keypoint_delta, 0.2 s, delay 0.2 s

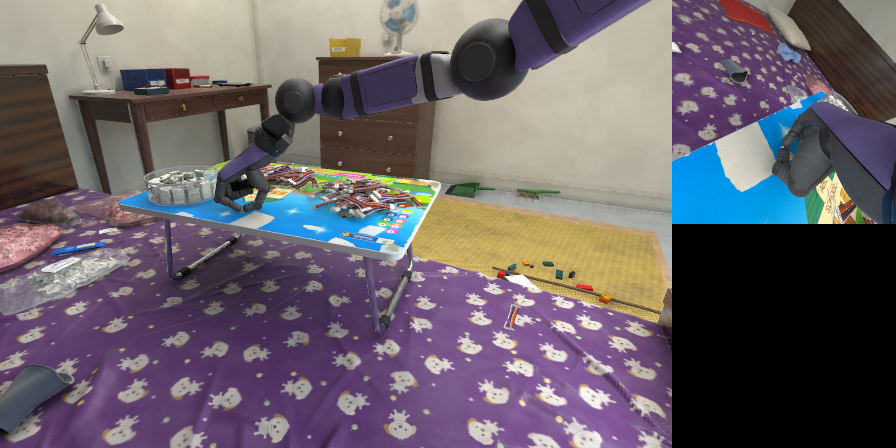R -181 277 692, 1 100 0, -100 1 -1, 0, tips 18 38 103, 20 55 103, 7 33 73, -8 29 67, -17 31 59. Base. Camera 494, 0 40 92, 100 1 0

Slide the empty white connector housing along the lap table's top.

R501501500504500501495500501t500492500i499511502m500500505r499501505l500500505 B500500500
